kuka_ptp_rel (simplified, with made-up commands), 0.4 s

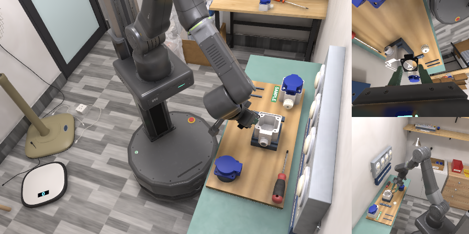R joints -5 44 85 40 62 62, 526 116 948, -10 57 -82, -99 -17 0, 42. Torso joints 502. Base. Camera 1000 -320 1750, -60 23 -77, 52 84 -15

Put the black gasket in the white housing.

PTP_REL {A1 -4.96, A2 4.82, A3 -9.60, A4 -4.86, A5 8.85, A6 -3.69}
GRIP(41.8)
